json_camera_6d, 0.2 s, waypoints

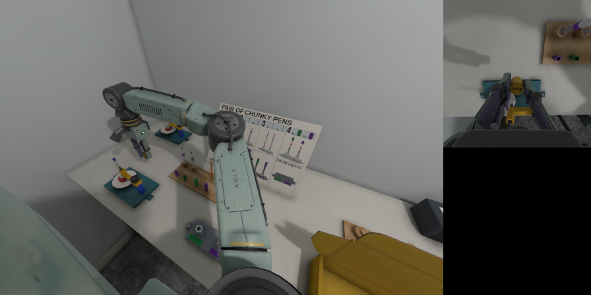R -320 24 626, -1 76 64, 85 34 -40, 23. Base. Camera 1344, 0 -77 -64
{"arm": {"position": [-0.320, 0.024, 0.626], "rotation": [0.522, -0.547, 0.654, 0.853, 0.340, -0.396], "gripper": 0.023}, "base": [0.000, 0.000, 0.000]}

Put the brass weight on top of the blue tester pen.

{"arm": {"position": [-0.343, 0.008, 0.579], "rotation": [0.523, -0.546, 0.655, 0.852, 0.340, -0.398], "gripper": 0.015}, "base": [0.000, 0.000, 0.000]}
